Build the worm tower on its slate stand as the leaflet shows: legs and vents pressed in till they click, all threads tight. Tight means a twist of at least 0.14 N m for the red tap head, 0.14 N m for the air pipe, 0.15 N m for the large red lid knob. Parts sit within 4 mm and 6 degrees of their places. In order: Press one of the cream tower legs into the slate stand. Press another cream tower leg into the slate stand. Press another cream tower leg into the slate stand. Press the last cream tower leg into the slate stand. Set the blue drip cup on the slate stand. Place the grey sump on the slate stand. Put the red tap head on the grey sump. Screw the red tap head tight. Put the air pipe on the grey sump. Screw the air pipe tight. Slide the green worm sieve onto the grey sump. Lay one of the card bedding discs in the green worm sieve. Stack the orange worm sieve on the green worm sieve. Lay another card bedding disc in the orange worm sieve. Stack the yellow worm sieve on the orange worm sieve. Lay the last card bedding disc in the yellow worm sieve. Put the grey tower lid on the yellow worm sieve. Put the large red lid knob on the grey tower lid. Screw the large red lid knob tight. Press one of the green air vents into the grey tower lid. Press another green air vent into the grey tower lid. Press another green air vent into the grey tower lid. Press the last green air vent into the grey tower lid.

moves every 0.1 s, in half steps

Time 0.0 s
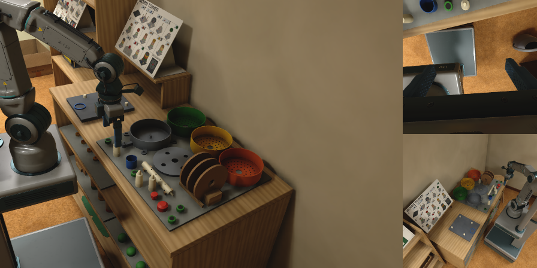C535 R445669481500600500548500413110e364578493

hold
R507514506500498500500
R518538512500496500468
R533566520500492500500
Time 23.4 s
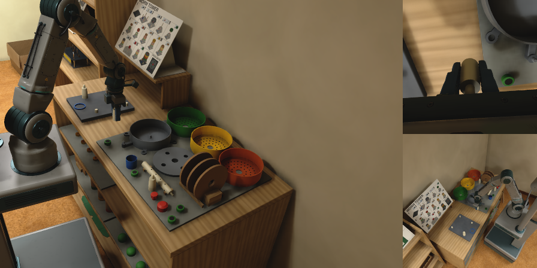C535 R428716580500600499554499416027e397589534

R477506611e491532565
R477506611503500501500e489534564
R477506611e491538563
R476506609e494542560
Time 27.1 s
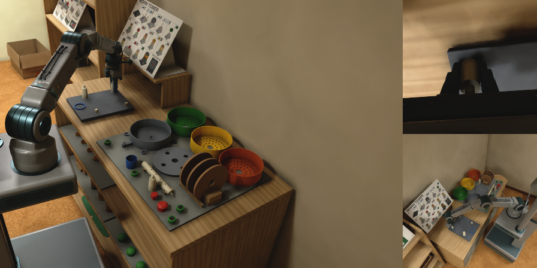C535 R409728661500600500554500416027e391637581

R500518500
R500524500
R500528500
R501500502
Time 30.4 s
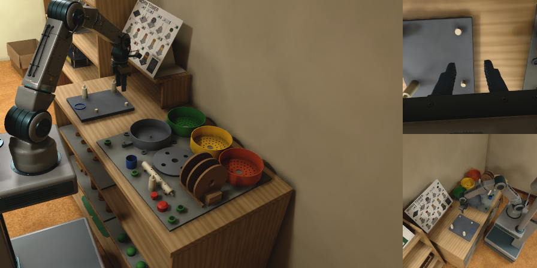C535 R427701616499600501560501420044e396597548

R545506393499494498500
R544508391498494501500
R545508393498494501500
R545508393
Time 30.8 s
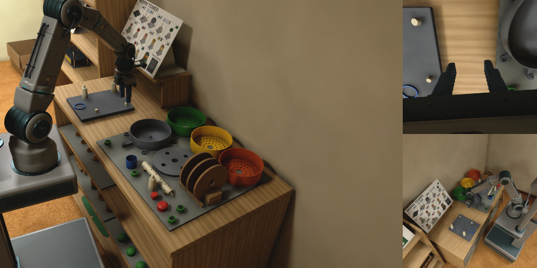C535 R436702594500600500564501423044e398591536

R545508393499494498500
R546508392
R545508393500494500500
R545508393498494501500
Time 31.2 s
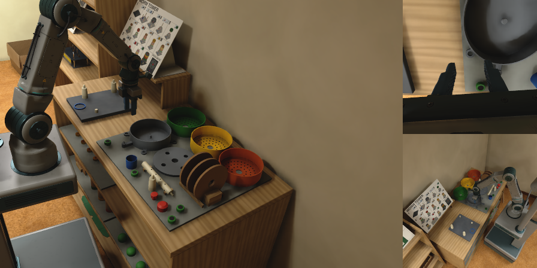C535 R445704572500600501567501426044e400586526

R545508393498494501500
R545508393500496500500
R545508393500496500500
R544508391499494498500
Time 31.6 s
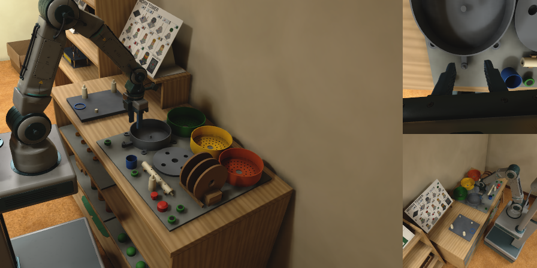C535 R454706550500600501569501428044e402584517

R545508393497494499500
R545506393499494498500
R546508392500496500500
R546508392500496500500
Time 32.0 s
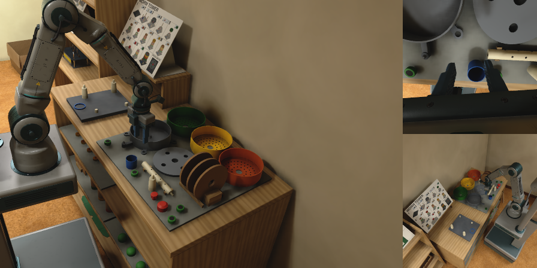C535 R463707528500600501572501431044e405584510

R545508393498494501500
R545508393497494499500
R545508393499494498500
R545508393
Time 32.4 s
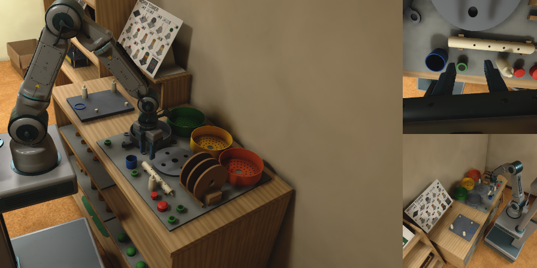C535 R472709507500600501575500434044e411585504

R544508396500496500500
R538506413498496501500
R527506433498496501500
R514502463
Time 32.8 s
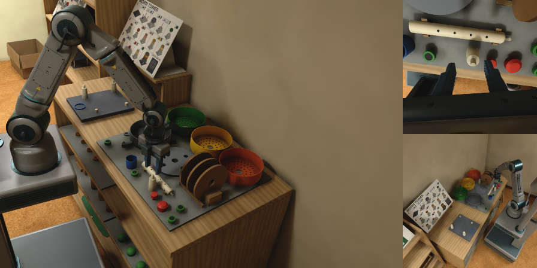C535 R478710490499600500577501436044e418588498

hold
hold
hold
hold
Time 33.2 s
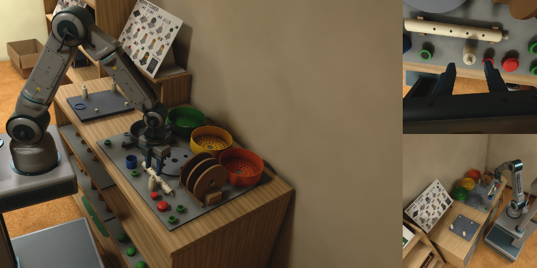C535 R479710490500600500577500436044e418588497

R498526501
R496554502
R498578501500500500500
R500584500e559536505
